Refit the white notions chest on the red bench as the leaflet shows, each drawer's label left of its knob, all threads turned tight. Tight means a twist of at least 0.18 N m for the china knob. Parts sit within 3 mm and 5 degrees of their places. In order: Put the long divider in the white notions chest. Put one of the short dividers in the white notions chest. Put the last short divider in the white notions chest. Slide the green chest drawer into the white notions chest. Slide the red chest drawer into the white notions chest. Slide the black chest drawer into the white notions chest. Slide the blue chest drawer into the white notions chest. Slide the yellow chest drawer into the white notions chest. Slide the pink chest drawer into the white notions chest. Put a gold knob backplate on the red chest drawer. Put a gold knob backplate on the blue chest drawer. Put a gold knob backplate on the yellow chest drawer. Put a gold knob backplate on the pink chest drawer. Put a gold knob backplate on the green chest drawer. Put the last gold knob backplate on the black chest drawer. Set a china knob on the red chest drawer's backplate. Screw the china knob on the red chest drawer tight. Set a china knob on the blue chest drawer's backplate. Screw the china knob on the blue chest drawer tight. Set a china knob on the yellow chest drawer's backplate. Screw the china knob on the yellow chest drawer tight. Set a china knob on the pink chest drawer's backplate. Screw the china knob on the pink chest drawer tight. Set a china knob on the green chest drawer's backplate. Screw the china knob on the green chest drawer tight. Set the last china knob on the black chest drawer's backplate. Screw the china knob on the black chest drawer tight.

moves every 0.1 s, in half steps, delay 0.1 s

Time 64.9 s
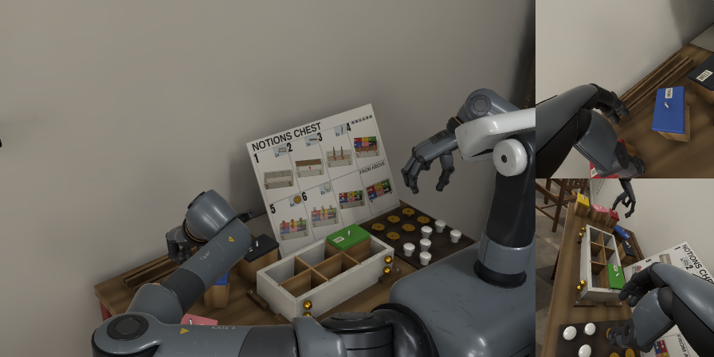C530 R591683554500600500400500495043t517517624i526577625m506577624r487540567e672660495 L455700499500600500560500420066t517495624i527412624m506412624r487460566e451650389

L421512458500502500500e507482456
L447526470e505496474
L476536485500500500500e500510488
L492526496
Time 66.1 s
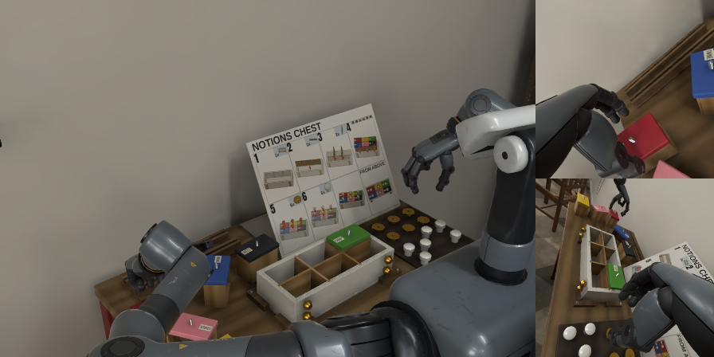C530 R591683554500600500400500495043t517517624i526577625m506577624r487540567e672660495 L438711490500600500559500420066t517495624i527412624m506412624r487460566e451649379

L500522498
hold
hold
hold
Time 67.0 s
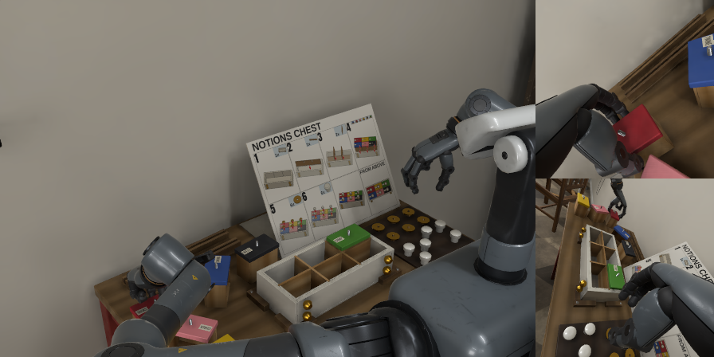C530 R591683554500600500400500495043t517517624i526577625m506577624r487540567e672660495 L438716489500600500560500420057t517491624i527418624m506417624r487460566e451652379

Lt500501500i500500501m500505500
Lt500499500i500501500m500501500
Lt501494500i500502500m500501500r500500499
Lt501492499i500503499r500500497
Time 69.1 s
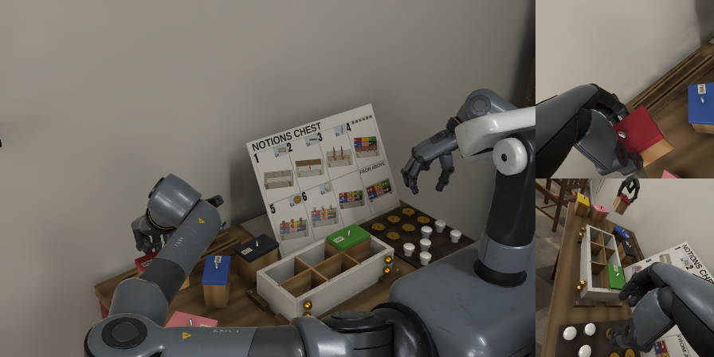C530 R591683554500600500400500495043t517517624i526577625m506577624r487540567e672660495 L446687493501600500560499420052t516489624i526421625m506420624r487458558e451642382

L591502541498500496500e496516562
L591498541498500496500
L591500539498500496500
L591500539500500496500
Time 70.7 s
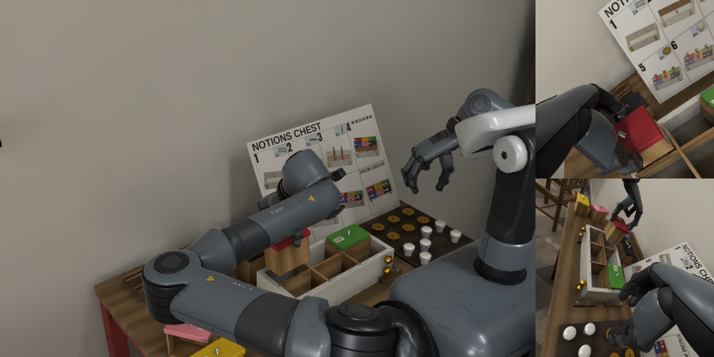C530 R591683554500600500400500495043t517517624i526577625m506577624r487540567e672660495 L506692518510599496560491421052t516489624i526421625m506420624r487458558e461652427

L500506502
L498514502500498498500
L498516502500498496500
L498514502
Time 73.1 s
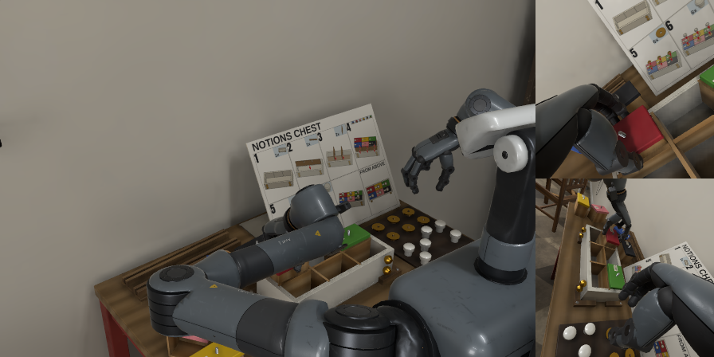C530 R591683554500600500400500495043t517517624i526577625m506577624r487540567e672660495 L507709518503600500561498421052t517489624i526421625m506420624r487458558e461659428

L500516500
L500504500
hold
hold
Lt501494500i500503500m500502500
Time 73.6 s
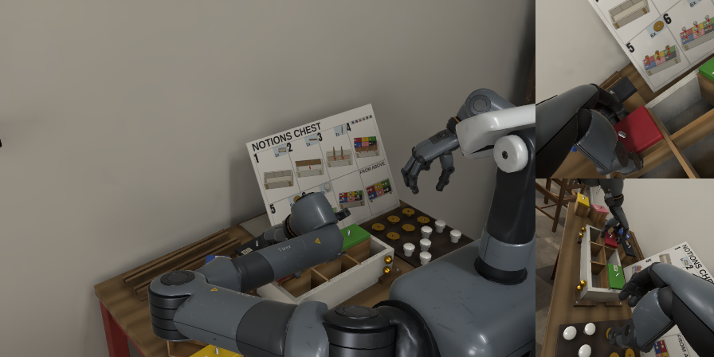C530 R591683554500600500400500495043t517517624i526577625m506577624r487540567e672660495 L507712518503600500561499421052t517489624i527421625m506420624r487458558e462661427

L500498500t500498500i500501500m500501500
L500496500t500501500i500499500m500499500
L500492500t500501500i500499500m500499500
L500476500t500502500i500498500m500498500
L498458502t500502500i500497500m500497500
L487448518498498500500t500505500i501493500m500493500r500501503
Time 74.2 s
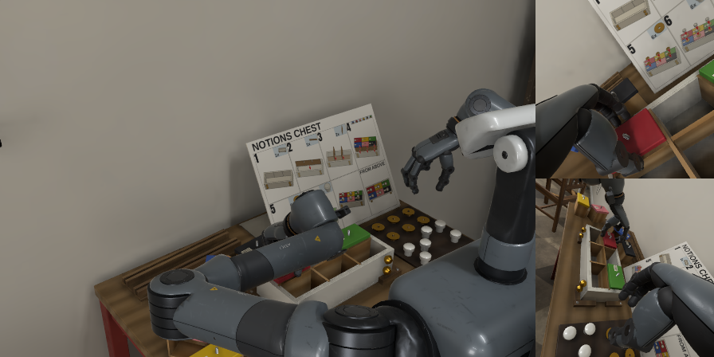C530 R591683554500600500400500495043t517517624i526577625m506577624r487540567e672660495 L507710518503600500561499421055t517491624i527419625m506419625r487458558e462660427

L473448537498496502500t500503500r500501505e507468520
L456468557500496502500r500501506e511474524
L446490570502496502500r500501505
L444504572500494502500
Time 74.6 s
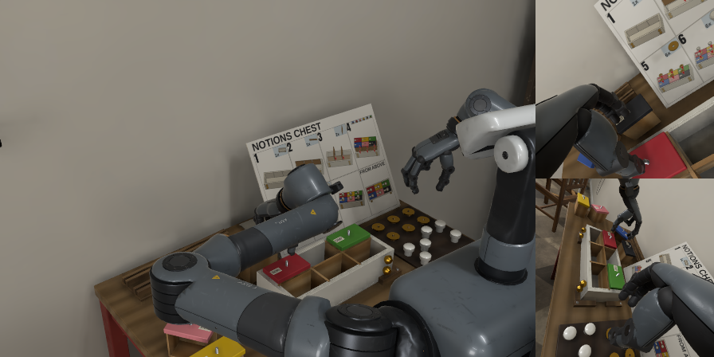C530 R591683554500600500400500495043t517517624i526577625m506577624r487540567e672660495 L502700525502600500563498422065t516494624i527413625m506412625r487459563e463655431

L450512564500494502500r500500502
L467526543
L483536519r500500501
L494526504502500502500
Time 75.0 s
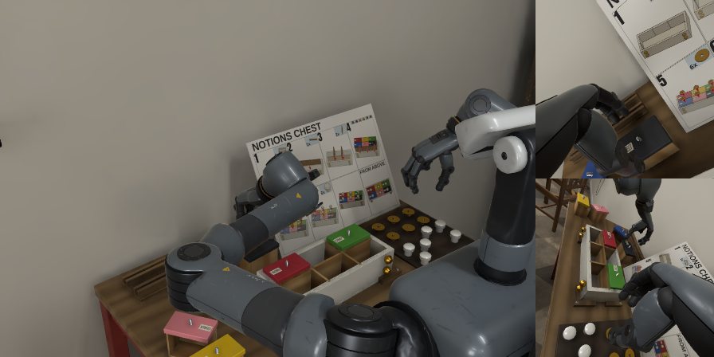C530 R591683554500600500400500495043t517517624i526577625m506577624r487540567e672660495 L492703539501600499566498425066t516495624i527412625m506412625r487460566e468656437

L498508500
hold
hold
L500522500e500504498
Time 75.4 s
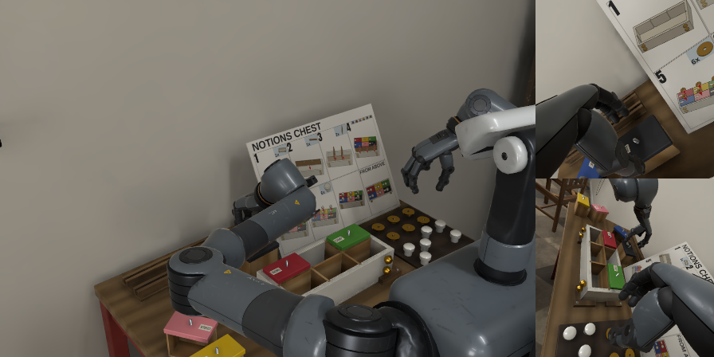C530 R591683554500600500400500495043t517517624i526577625m506577624r487540567e672660495 L491706540500600500566500425066t516495624i527412625m506412625r487460566e468657437

L500544500e502514498
L500548500e504520500
L500540500e504518500
L500524500
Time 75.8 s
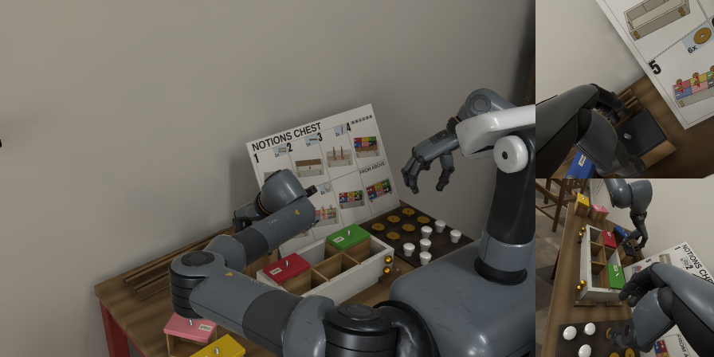C530 R591683554500600500400500495043t517517624i526577625m506577624r487540567e672660495 L491713540500600500566500425066t516495624i527412625m506412625r487460566e468660437

hold
hold
hold
Lt500497500i500504500m500505500
hold
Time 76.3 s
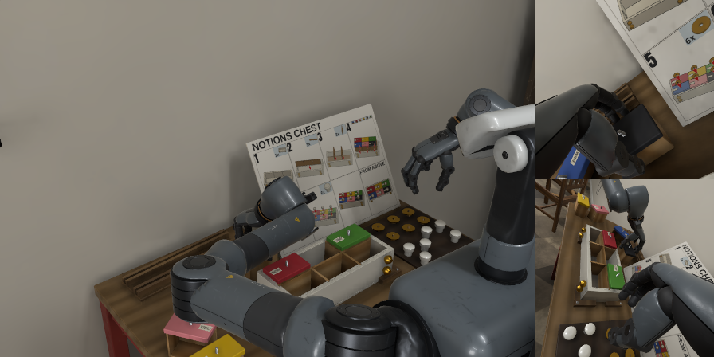C530 R591683554500600500400500495043t517517624i526577625m506577624r487540567e672660495 L491717540500600500566500425066t516495624i527412625m506412625r487460566e469661437

Li500504500m500505500
Lt500497500i500504500m500505500
Li500504500m500505500
Li500504500m500505500
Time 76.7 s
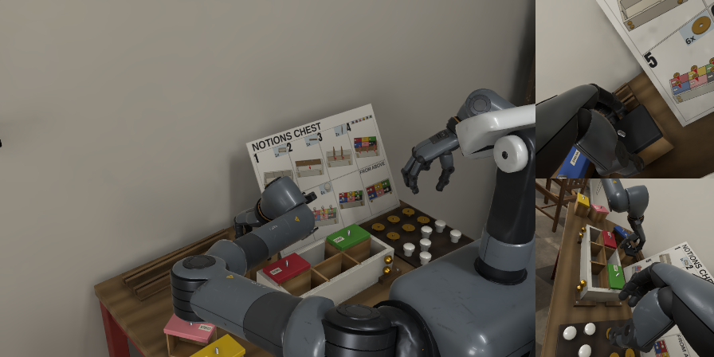C530 R591683554500600500400500495043t517517624i526577625m506577624r487540567e672660495 L491716540500600500566500425058t516492624i527417625m506418625r487460566e469661437

Lt500497500i500505500m500501500
Lt500502500i500505500m500499500
Lt500501500i500501500m500501500
Lt501496499i500501499m500504499r500500499
Lt501492499i500501499r500500497
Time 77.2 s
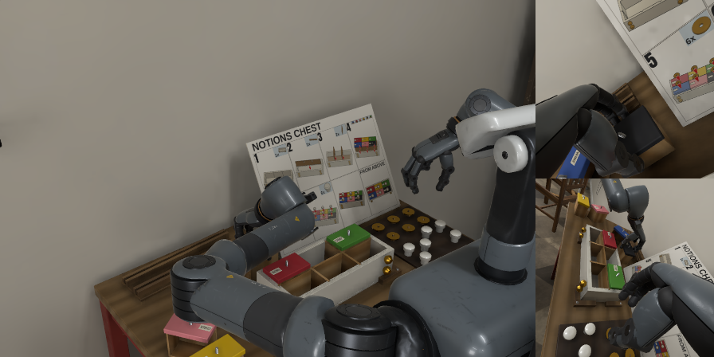C530 R591683554500600500400500495043t517517624i526577625m506577624r487540567e672660495 L491716540500600500566500425055t516492624i526422625m506421625r487460566e469661437

Li500502500
Lt500493500i500504500m500504500r500500497
Lm500505499r500500497
Lr500500497
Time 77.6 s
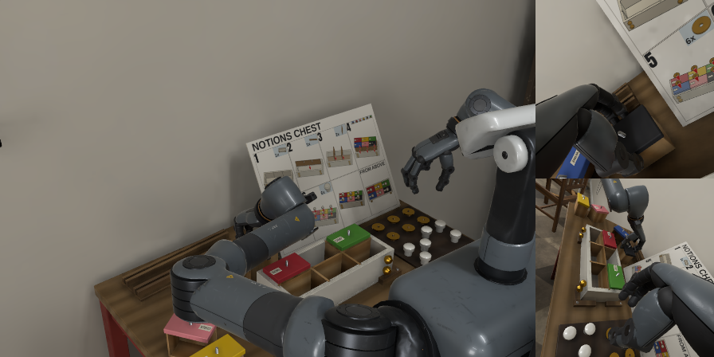C530 R591683554500600500400500495043t517517624i526577625m506577624r487540567e672660495 L491717540500600500566500425052t517490623i526421625m506422625r487460563e469661437

Lt500493500r500500497
hold
L500486500
L500464500r500499499
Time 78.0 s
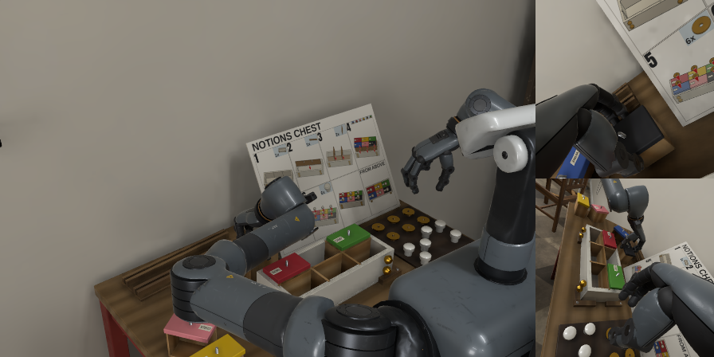C530 R591683554500600500400500495043t517517624i526577625m506577624r487540567e672660495 L491716540500600500566500425052t517491624i526422625m506422624r487460560e469661437

L500440500
L500424498
L500414498r500499499e496458504
L500414500e498454504
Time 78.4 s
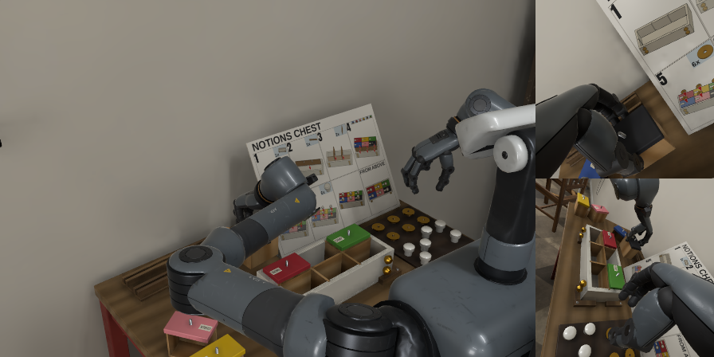C530 R591683554500600500400500495043t517517624i526577625m506577624r487540567e672660495 L491703540500600500566500425052t517491624i526422625m506422624r487459559e468657437

L516422499
L546438497500500502500
L574460494502502504500
R502500500 L592484495502502504500
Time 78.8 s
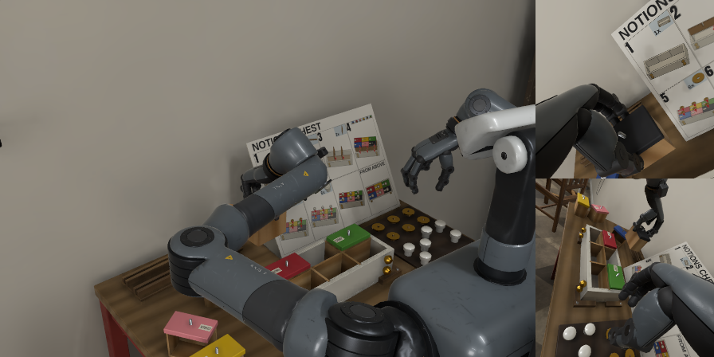C530 R591683554500600500400500495043t517517624i526577625m506577624r487540567e672660495 L497687539499600500566501424052t517491624i526422625m506422624r487458558e469649439

L602496493500502504500
L602500493500504504500e539494539
L602500493502504504500e543494537
L602502493502502504500e549494540
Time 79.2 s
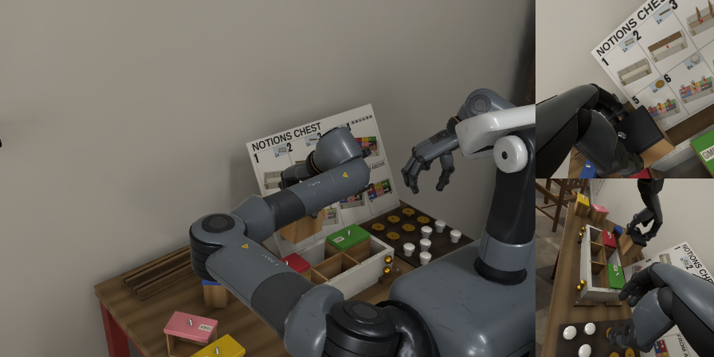C530 R591683554500600500400500495043t517517624i526577625m506577624r487540567e672660495 L519686538496600501564504423052t517491624i526422625m506422624r487458558e476648446

L602500493500502504500
L600500493500504504500
L600502493502504504500
L596504493e561492532
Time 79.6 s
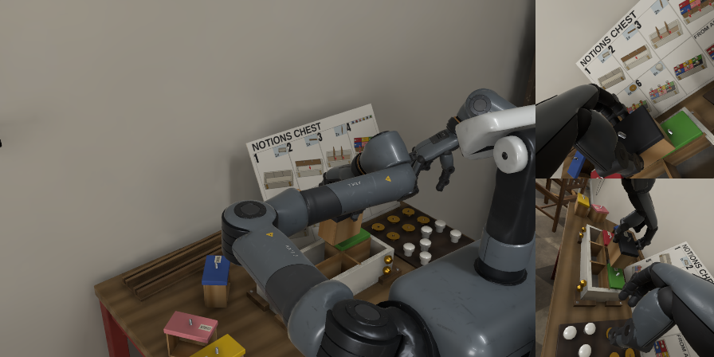C530 R591683554500600500400500495043t517517624i526577625m506577624r487540567e672660495 L542687536493600502562506422052t517491624i526422625m506422624r487458558e488647455

L576514494502502502500e549478522
L542530495e528484511
L516532499500502500500
L502516500
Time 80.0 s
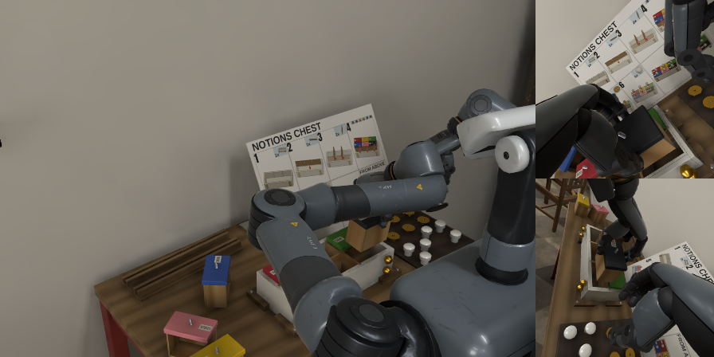C530 R591683554500600500400500495043t517517624i526577625m506577624r487540567e672660495 L556691534491600503561508421052t517491624i526422625m506422624r487458558e499644460

hold
hold
hold
L500506500
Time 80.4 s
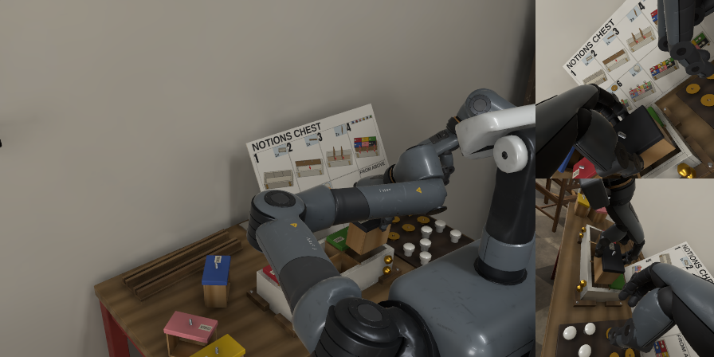C530 R591683554500600500400500495043t517517624i526577625m506577624r487540567e672660495 L556692535491600503560508421052t517491624i526422625m506422624r487458558e499645460

L498514500
L498516502500502500500
L498512502
L498510500
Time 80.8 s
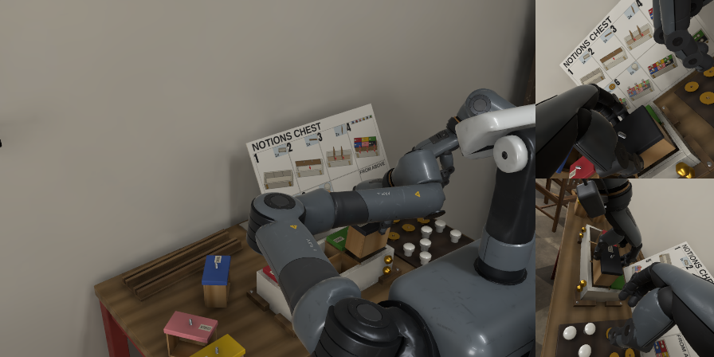C530 R591683554500600500400500495043t517517624i526577625m506577624r487540567e672660495 L555695535491600503560508420052t517491624i526422625m506422624r487458558e499646460

L500508498
L502506498
L506504500
L506502500
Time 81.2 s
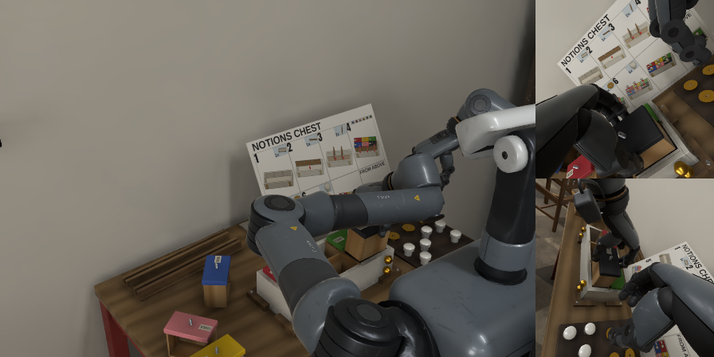C530 R591683554500600500400500495043t517517624i526577625m506577624r487540567e672660495 L556697535491600503560508420052t517491624i526422625m506422624r487458558e499647460

L504502500500500498500
L498502500498500494500
L492504502496500490500
L490508502494500488500
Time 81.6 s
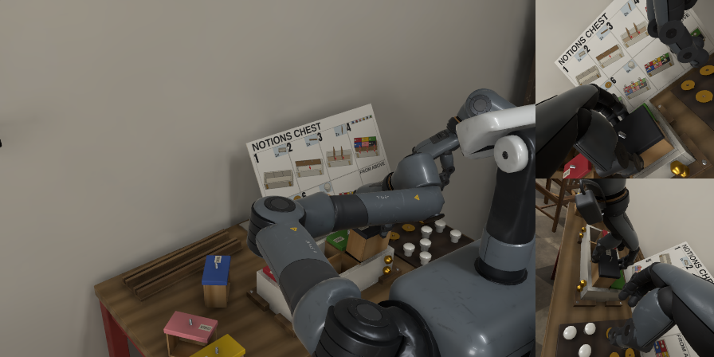C530 R591683554500600500400500495043t517517624i526577625m506577624r487540567e672660495 L556698535494600503560505420052t517491624i526422625m506422624r487458558e499648460

L490506502496500490500
L494502502498500494500
hold
L500500500
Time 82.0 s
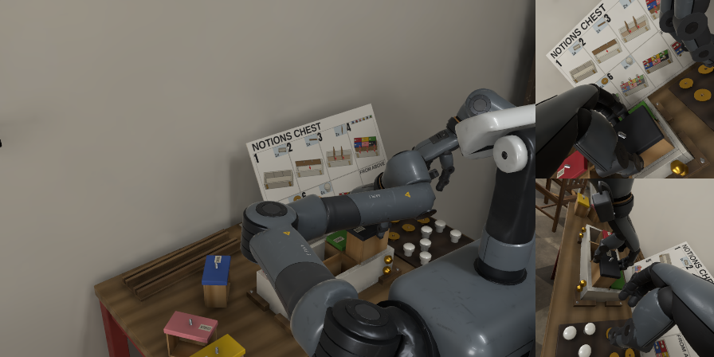C530 R591683554500600500400500495043t517517624i526577625m506577624r487540567e672660495 L555699536500600500560500420052t517491624i526422625m506422624r487458558e496650459

hold
L500504500
L498522498
L498542498
L498546500e504516502
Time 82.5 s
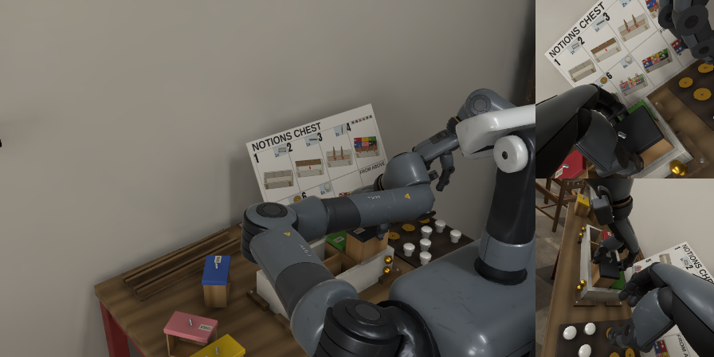C530 R591683554500600500400500495043t517517624i526577625m506577624r487540567e672660495 L554701535500600500560500420052t517491624i526422625m506422624r487458558e496651459

L498542500e502512500
L500522500
hold
hold
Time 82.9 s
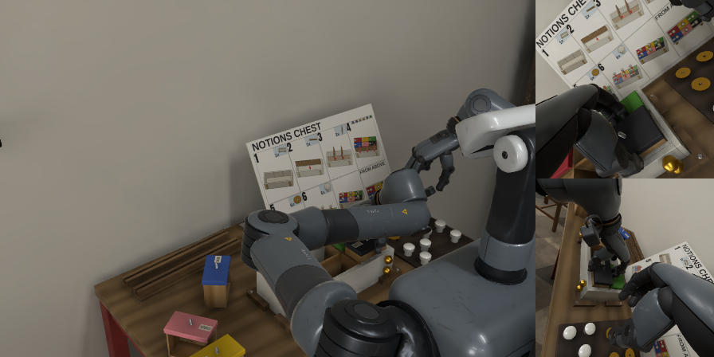C530 R591683554500600500400500495043t517517624i526577625m506577624r487540567e672660495 L554709536500600500560500420052t517491624i526422625m506422624r487458558e497654458

Lt500495500i500502500m500503500
L500498500t500498500i500501500m500501500
L500496500t500501500i500499500m500499500
L500492500t500501500i500499500m500499500
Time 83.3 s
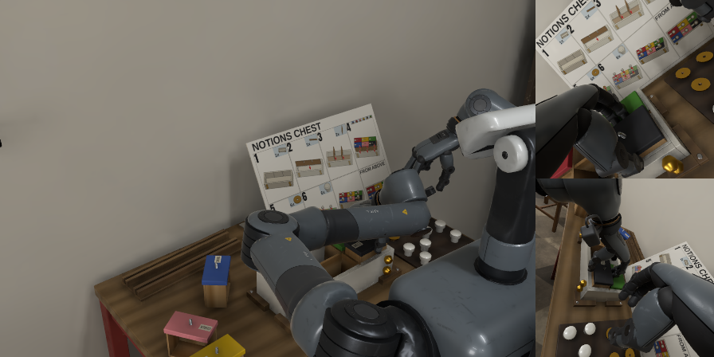C530 R591683554500600500400500495043t517517624i526577625m506577624r487540567e672660495 L554709536500600500560500420053t516492624i526422625m506422625r487458558e497654458

L498474498t500502500i500498500m500498500
L490458498500506500500t500502500i500497500m500497500
L462458491500530500500t500505500i501491500m500491500r500501503
L430470484500554500500t500503500r500501505
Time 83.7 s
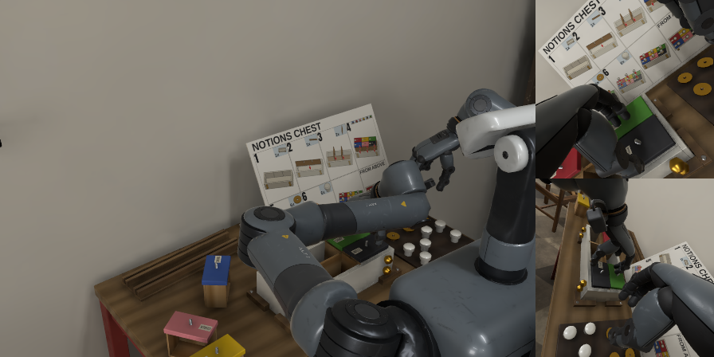C530 R591683554500600500400500495043t517517624i526577625m506577624r487540567e672660495 L553703535500600500556500417058t516494624i527419625m506419625r487458558e495652458

L407486479500566500500t501500500r500501506e388486426
L401496479498572498500r500501505e395488415
L401500477498576498500t500499500e407492407
R500500500 L405500479500574500500r500500502e427490412
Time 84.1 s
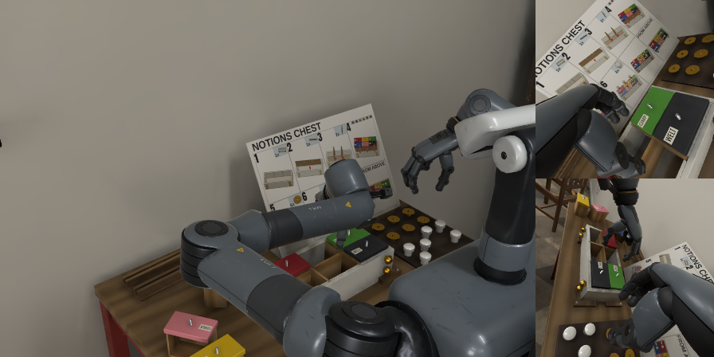C530 R591683554500600500400500495043t517517624i526577625m506577624r487540567e672660495 L533700531500600500508499400066t517495624i527412625m506412625r487460565e473649443

R502498500 L407498481500572500500
L407500481500572500500r500500501
L407500481500570500500
L409500481498568500500
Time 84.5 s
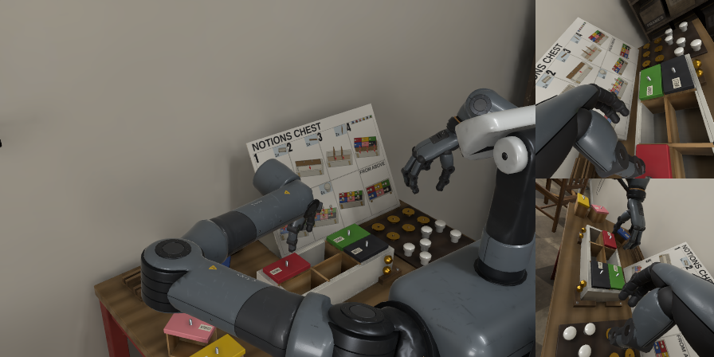C530 R591683554500600500400500495043t517517624i526577625m506577624r487540567e672660495 L512700527500600500455500411067t517495624i527412625m506412625r487460566e460646427

L406500483498570500500
L407500481498572500500
L407500479500574500500
L405500479500576502500
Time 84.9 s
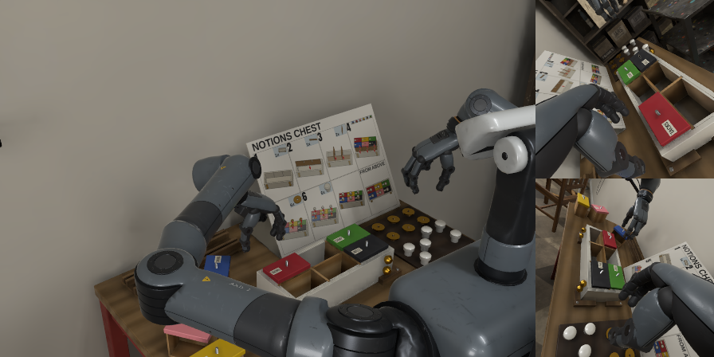C530 R591683554500600500400500495043t517517624i526577625m506577624r487540567e672660495 L491700524501600500416501446067t517495624i527412625m506412625r487460567e459649424

L407504479498574502500
L411508481498572502500
L436522486498554502500
L468538491496528502500
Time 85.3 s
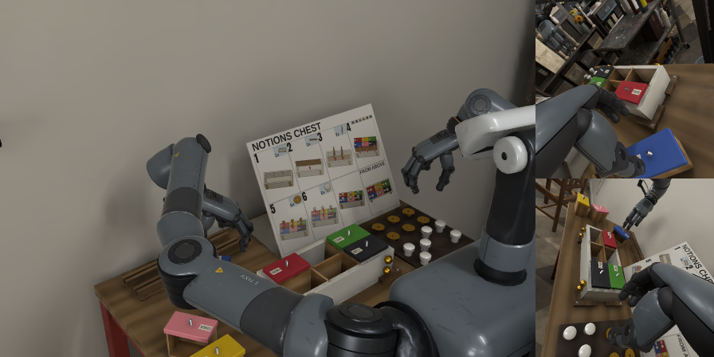C530 R591683554500600500400500495043t517517624i526577625m506577624r487540567e672660495 L471701520501600502400501496067t517495624i527412625m506412625r487460567e466652435

L486532494496512502500
hold
hold
hold
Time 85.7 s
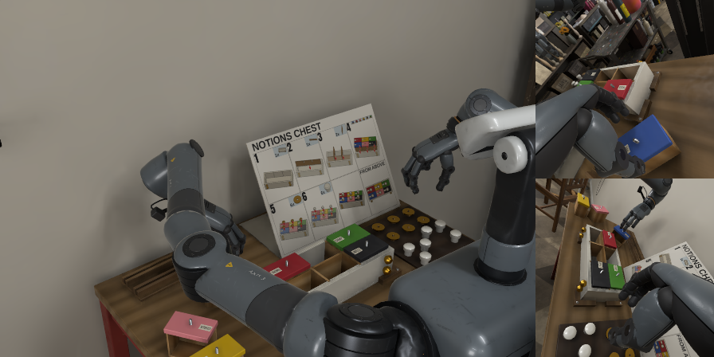C530 R591683554500600500400500495043t517517624i526577625m506577624r487540567e672660495 L468706519501600500400501505067t517495624i527412625m506412625r487460567e471653441

L502522500500500502500
L502542502e506512504
L500548500e508512508
L500540500
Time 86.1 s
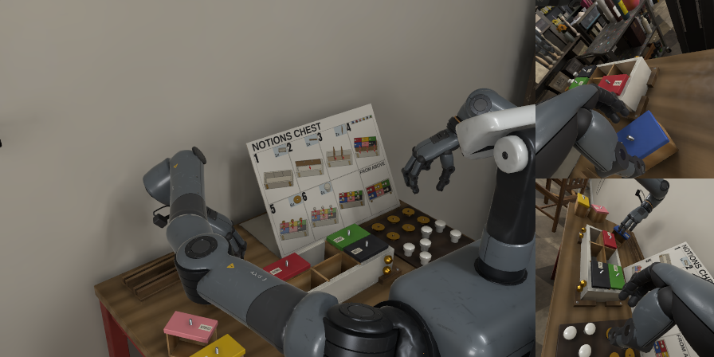C530 R591683554500600500400500495043t517517624i526577625m506577624r487540567e672660495 L469712519500600500400500505067t517495624i527412625m506412625r487460567e472655442

L500524498
hold
hold
hold
Lt500497500i500503500m500503500
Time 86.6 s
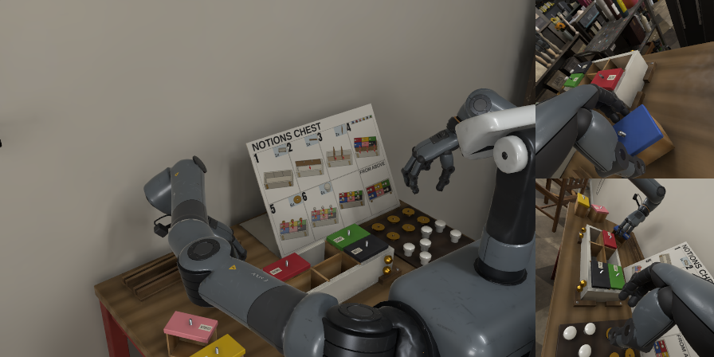C530 R591683554500600500400500495043t517517624i526577625m506577624r487540567e672660495 L469717519500600500400500505067t517495624i527412625m506412625r487460567e472657442

Lt500495500i500505500m500505500
Lm500505500
L500500500t500495500i500505500m500505500
Lt500496500i500505500m500505500
Lt500496500i500505500m500505500
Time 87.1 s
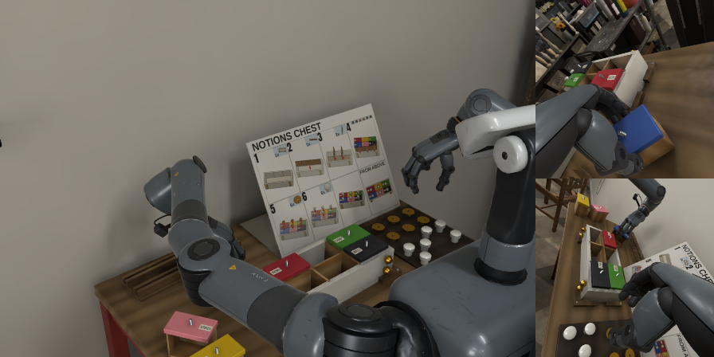C530 R591683554500600500400500495043t517517624i526577625m506577624r487540567e672660495 L469717519500600500400500505057t517490624i527417625m506417625r487460567e472657442

Lt500501500i500501500m500501500
Lt500496500i500501500m500501500r500500499
Lt501492500i500502500m500502500r500500497
hold
Li500504500m500504499r500500497
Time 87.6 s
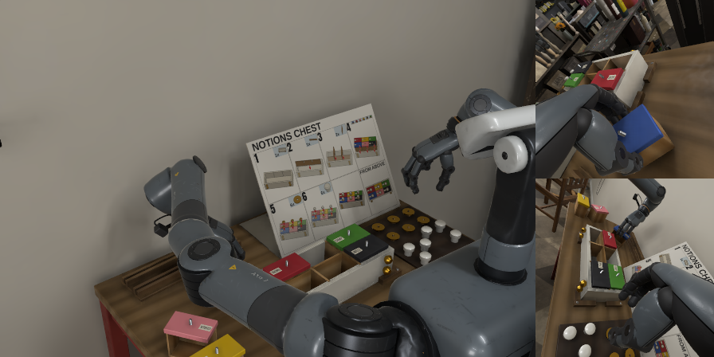C530 R591683554500600500400500495043t517517624i526577625m506577624r487540567e672660495 L469717519500600500400500505053t517489624i527419625m506419625r487460565e472657442

Lr500500497
Lt500493499r500500497
L500496500r500500497
L500474500
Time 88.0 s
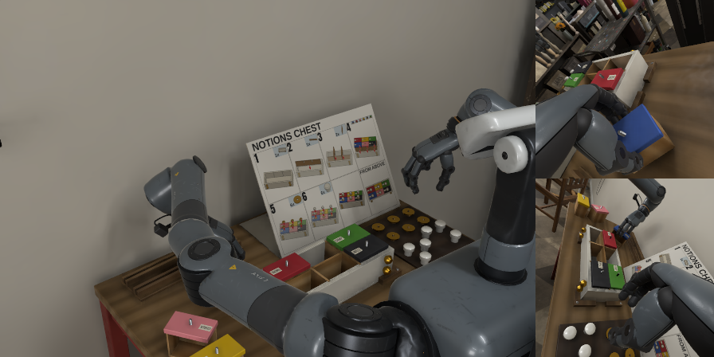C530 R591683554500600500400500495043t517517624i526577625m506577624r487540567e672660495 L469717519500600500400500505052t517488624i527420625m506420625r487460561e472657442

L500446500
L500424500r500499499
L500414498
L502408498
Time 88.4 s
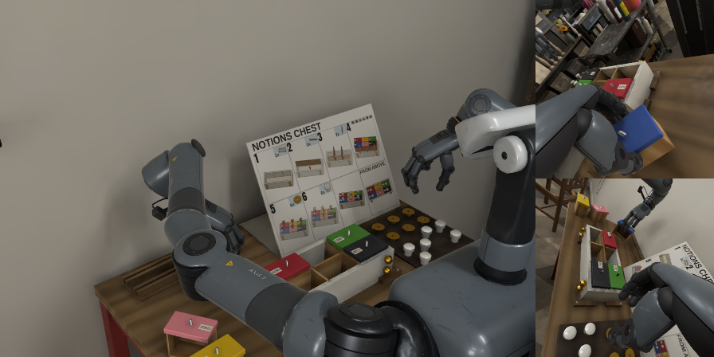C530 R591683554500600500400500495043t517517624i526577625m506577624r487540567e672660495 L469704519500600500400500505052t517488623i527420625m506420625r487459559e471653441

L504412498500494500500r500499499e490458490
L520434495500474498500
L536460489500452498500
L542484485502438496500
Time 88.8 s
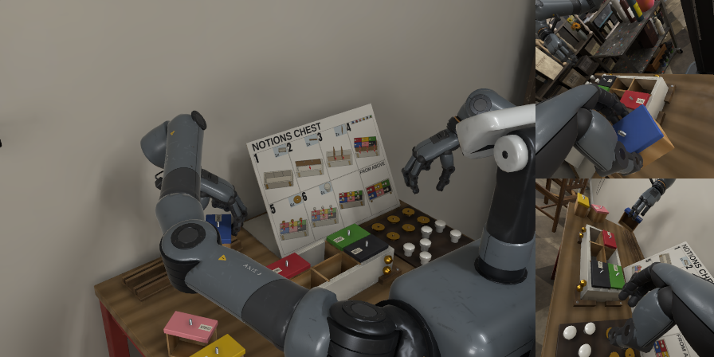C530 R591683554500600500400500495043t517517624i526577625m506577624r487540567e672660495 L472688519500600500400500492052t517489623i527420625m506420625r487458558e467645437

L547496483504434496500e449494404
L549500484502434496500
L550502486502434494500
L550502488502436494500
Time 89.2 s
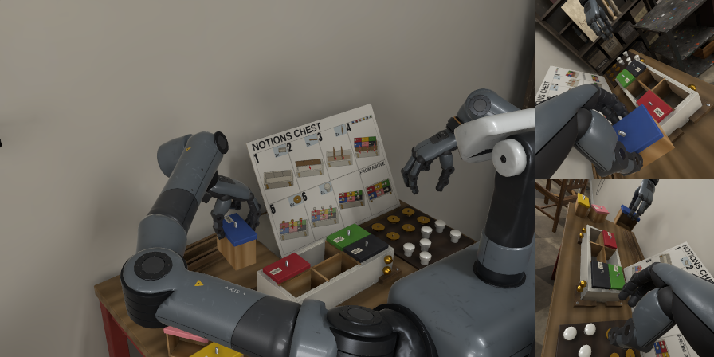C530 R591683554500600500400500495043t517517624i526577625m506577624r487540567e672660495 L482686515501600502416502445052t517488623i527420625m506420625r487458558e456644417

L548502486502436496500
L549500484504434496500
L548500486504434496500
L550500486502436496500
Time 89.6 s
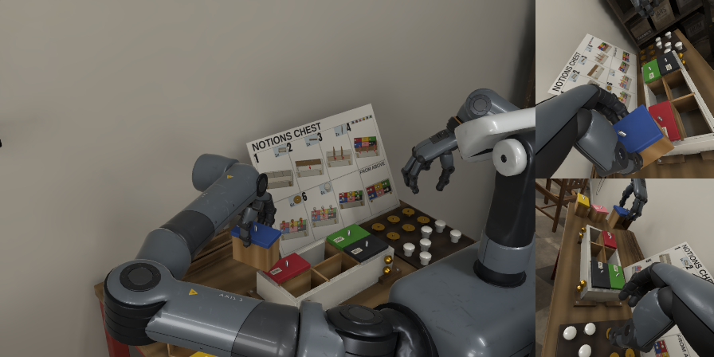C530 R591683554500600500400500495043t517517624i526577625m506577624r487540567e672660495 L492686512502600505453505412052t517488623i527420625m506420625r487458558e453639404

L550500486502436496500
L550500486502434496500
L550500488502434496500
L548498490504434496500
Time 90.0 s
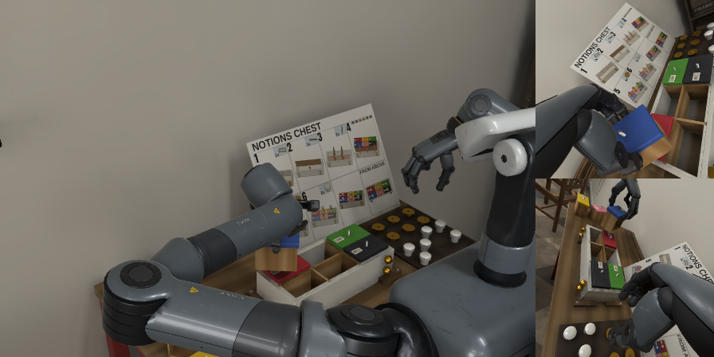C530 R591683554500600500400500495043t517517624i526577625m506577624r487540567e672660495 L503687509501600507500507400052t517488623i527420625m506420625r487458558e452638403

L548498490504434496500
L546500487502436498500
L544506487500440498500e527502581
L532522493500456498500e524504563
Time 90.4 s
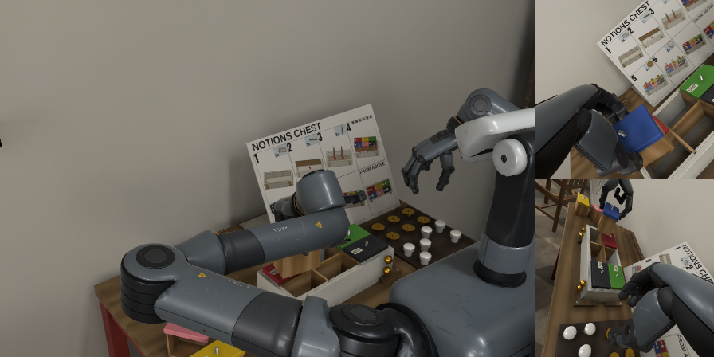C530 R591683554500600500400500495043t517517624i526577625m506577624r487540567e672660495 L513687506500600509547509412052t517488623i527420625m506420625r487458558e455640416

L518536497500476500500
L506528498500490500500
hold
R498500498 L498500498
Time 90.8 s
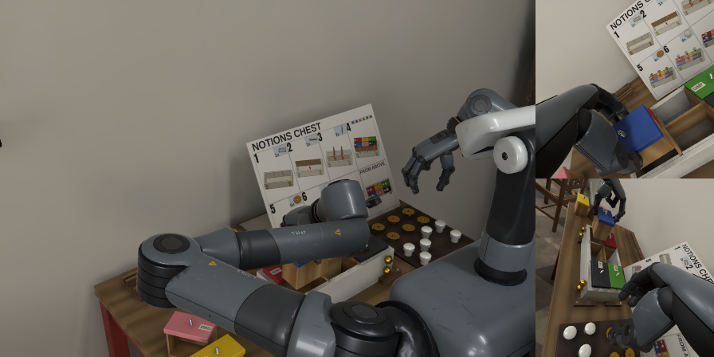C530 R591683554500600500400500495043t517517624i526577625m506577624r487540567e672660495 L517692505498600510561509421052t517488623i527420625m506420625r487458558e459643425

hold
R502500500 L500500500
L500508500
L500514500500500498500
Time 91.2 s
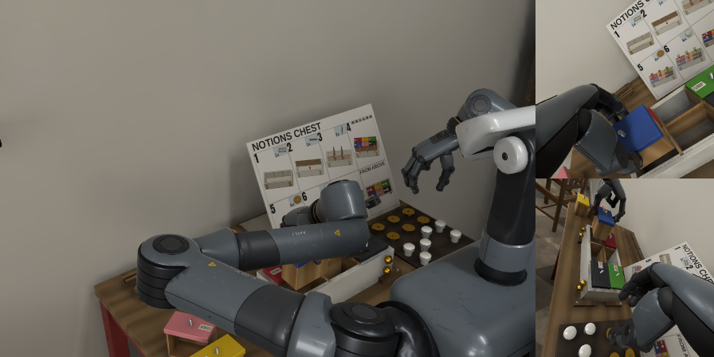C530 R591683554500600500400500495043t517517624i526577625m506577624r487540567e672660495 L517692505498600510561509421052t517488623i527420625m506420625r487458558e459643425

L500514498502500498500
L498514498
L498512498
L500508500
